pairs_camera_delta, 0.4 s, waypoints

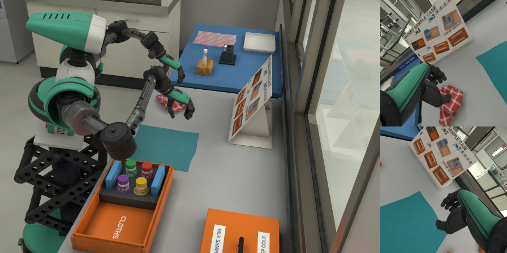R -43 -48 1591, -4 83 55, 96 -11 25, 38, tips 15 20 124, 21 73 125, 4 73 125, -12 74 122, -27 76 109. L -82 -204 1823, -4 83 55, -100 -4 -1, 38, tips 15 -20 124, 21 -73 126, 4 -73 125, -13 -74 122, -28 -76 109. Base. Camera 1014, 4 -83 -55

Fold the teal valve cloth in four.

R: position x=-5 y=-2 z=-2 rotation rx=+0.1 ry=+0.2 rz=-0.3 grip=+1 thumb thumb_x=+0 thumb_y=+0 thumb_z=+1 index index_x=+0 index_y=+0 index_z=+0 middle middle_x=-1 middle_y=+0 middle_z=+0 ring ring_x=+0 ring_y=+0 ring_z=+0 | L: position x=-5 y=-2 z=-2 rotation rx=+0.1 ry=+0.2 rz=-0.4 grip=+1 thumb thumb_x=+0 thumb_y=+0 thumb_z=+0 index index_x=+0 index_y=+0 index_z=+0 middle middle_x=+0 middle_y=+0 middle_z=+0 ring ring_x=+0 ring_y=+0 ring_z=+0 little little_x=+0 little_y=-1 little_z=+0 | base forward=-92 left=+31 turn_left=-9.9
